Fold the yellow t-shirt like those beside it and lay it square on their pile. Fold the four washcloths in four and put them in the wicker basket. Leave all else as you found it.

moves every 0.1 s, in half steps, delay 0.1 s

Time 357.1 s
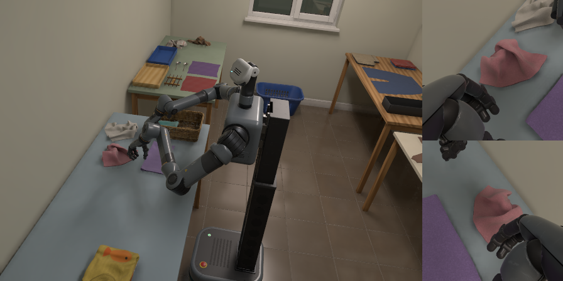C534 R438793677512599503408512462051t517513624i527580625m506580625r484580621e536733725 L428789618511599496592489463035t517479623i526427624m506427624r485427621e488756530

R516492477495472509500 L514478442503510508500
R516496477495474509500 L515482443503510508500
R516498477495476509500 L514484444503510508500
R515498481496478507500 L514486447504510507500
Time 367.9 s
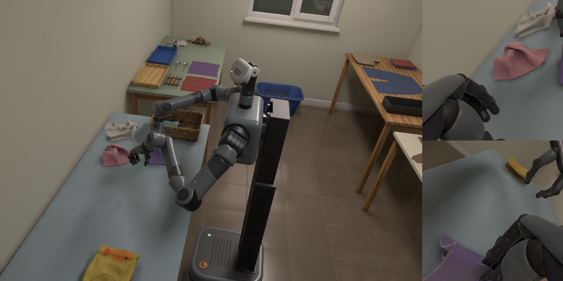C534 R447794659500600500485500401005t516530625i524550625m506552626r487548621e527735721 L433782599500600500588500453035t517479623i526427624m506427624r485427621e498754511

R501448501499502499500
R503452503500504497500
R503458503
R501464501500502500500
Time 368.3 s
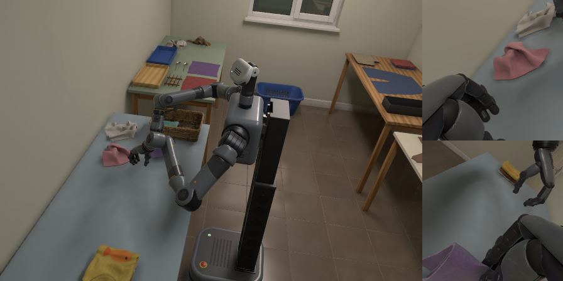C534 R447783660501600500483500401005t516530625i524550625m506552626r487548621e528731723 L433782599500600500588500453035t517479623i526427624m506427624r485427621e498754511

R503472500e502482507
R501484501
hold
hold
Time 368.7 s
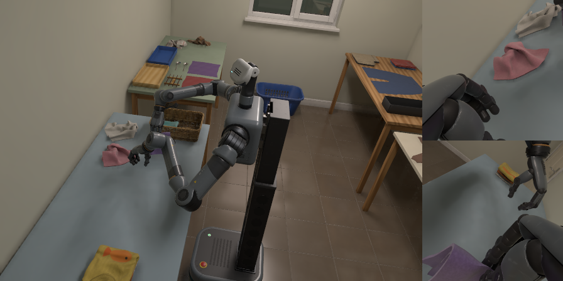C534 R447779660500600500482500402005t516530625i524550625m506552626r487548621e528728724 L433782599500600500588500453035t517479623i526427624m506427624r485427621e498754511

hold
R501500499
hold
hold
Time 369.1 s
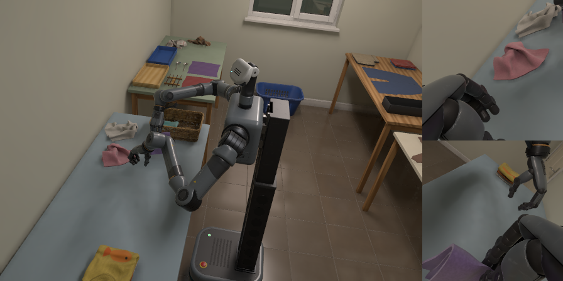C534 R447779660500600500482500402005t516530625i524550625m506552626r487548621e528728724 L433782599500600500588500453035t517479623i526427624m506427624r485427621e498754511

R500500500
hold
hold
hold
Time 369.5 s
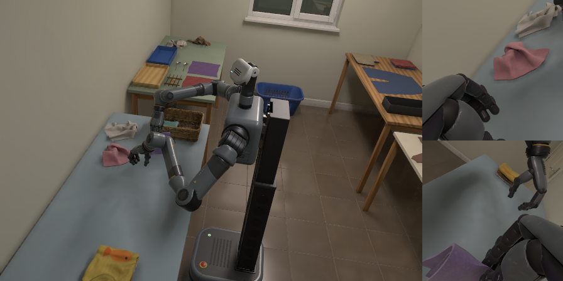C534 R447780660500600500482500402005t516530625i524550625m506552626r487548621e528728724 L432782599500600500588500453035t517479623i526427624m506427624r485427621e498754510

hold
hold
hold
hold
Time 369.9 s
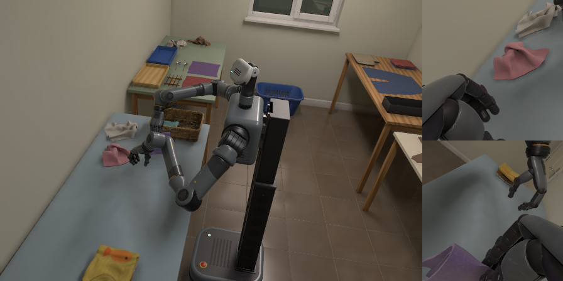C534 R447780660500600500482500402005t516530625i524550625m506552626r487548621e528728724 L433782599500600500588500453035t517479623i526427624m506427624r485427621e498754510

hold
hold
hold
hold
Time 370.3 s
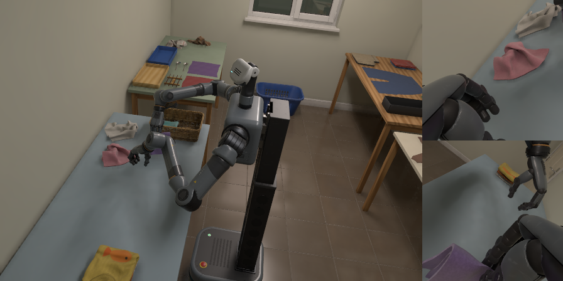C534 R447780660500600500482500402005t516530625i524550625m506552626r487548621e528728724 L433782599500600500588500453035t517479623i526427624m506427624r485427621e498754511

hold
hold
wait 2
R503490506503504500500
R506480511503510500500
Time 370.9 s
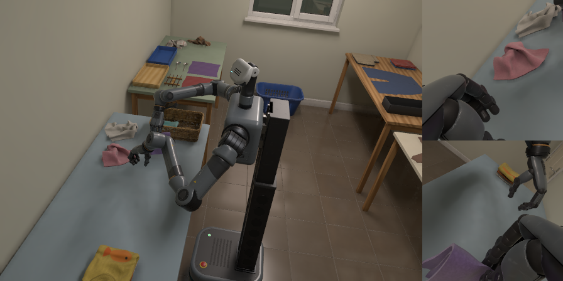C534 R447779660501600500482500402005t516530625i524550625m506552626r487548621e529728724 L433782599500600500588500453035t517479623i526427624m506427624r485427621e498754510

R509474514504514498500
R509472517504514498500
R510468518504516498500i499482492
R513468521504518498500
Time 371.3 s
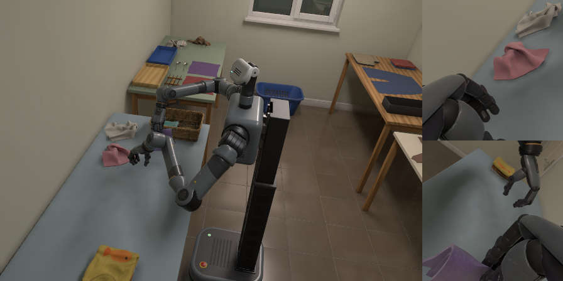C534 R449774664501600503472503404005t516530625i524550625m506553626r487548621e533723727 L433782599500600500588500453035t517479623i526427624m506427624r485427621e498754510

R516466524506520497500
R518464525506520497500t505537485
R519466526506520497500
R521468528507522498500
